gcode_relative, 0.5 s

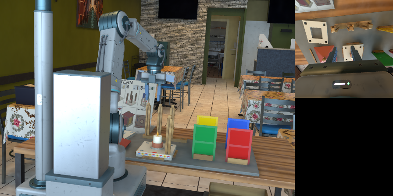R 552 -70 226, 0 0 -100, -2 -100 0, 44. Base. Camera -994 -339 504, 97 18 -17, 20 -98 5

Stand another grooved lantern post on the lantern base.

G91 G1 X48.8 Y26.2 Z-8.4
